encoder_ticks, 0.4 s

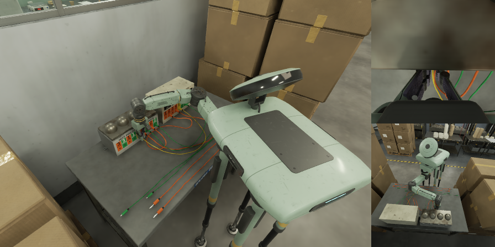R joints -3 106 -86 93 103 -91 68, 568 423 62, 5 3 -100, 50 -87 0, 11. Torso joints 582. Base. Camera -331 498 952, 69 -28 -67, -36 -93 3
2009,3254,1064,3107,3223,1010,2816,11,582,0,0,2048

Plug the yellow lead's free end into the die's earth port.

2008,3255,1065,3106,3227,1005,2817,23,582,0,0,2048
